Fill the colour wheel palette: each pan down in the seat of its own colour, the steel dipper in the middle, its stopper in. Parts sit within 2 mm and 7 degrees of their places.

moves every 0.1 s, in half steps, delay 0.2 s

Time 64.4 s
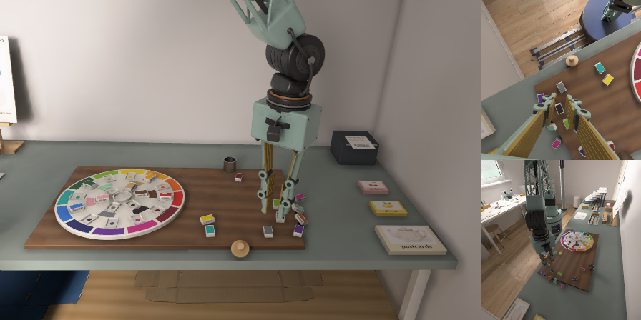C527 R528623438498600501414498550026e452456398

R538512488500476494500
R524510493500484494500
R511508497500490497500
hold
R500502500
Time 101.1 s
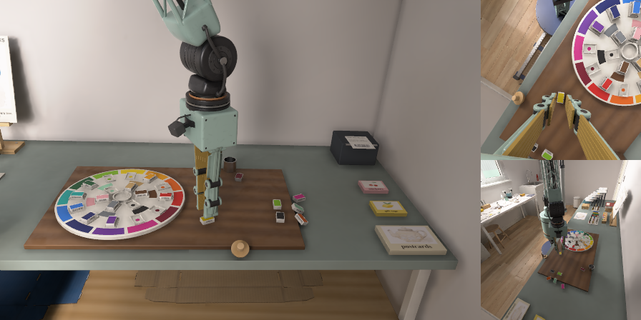C527 R487626442500600500451500587026e432444402

R500518500
R500524500
R500522500
R500514500
R501508501
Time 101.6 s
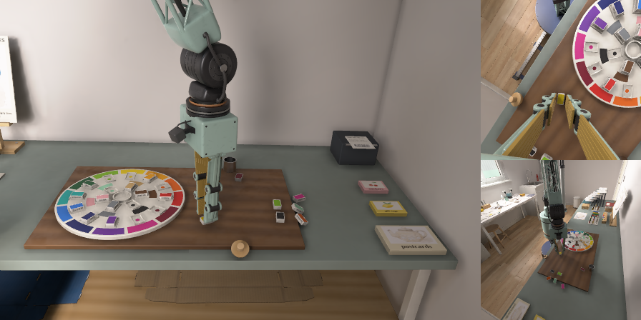C527 R487629442500600500451500587026e434446404

R500504500
hold
R500500500500500500488
hold
hold
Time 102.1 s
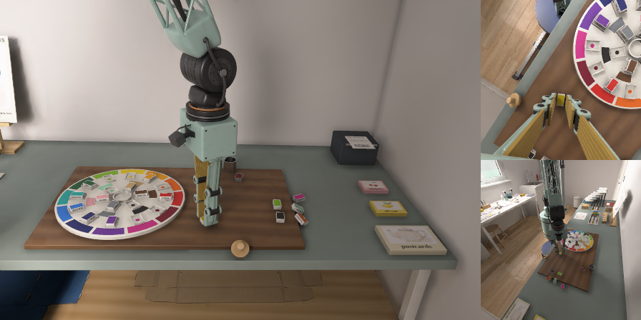C527 R487631442500600500451500587026e435447405

hold
hold
R500500500500500500494
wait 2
R500478500
R496458501500496500500
R484454510500482500500
R471468525499470501500
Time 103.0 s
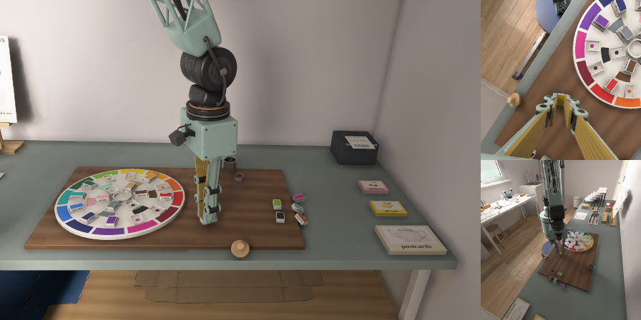C527 R487630442500600500451500587018e434446404

R453480540499466501500
R437488550499464501500
R427496557500464500500
R425500561501464501500
R424500562501464504500
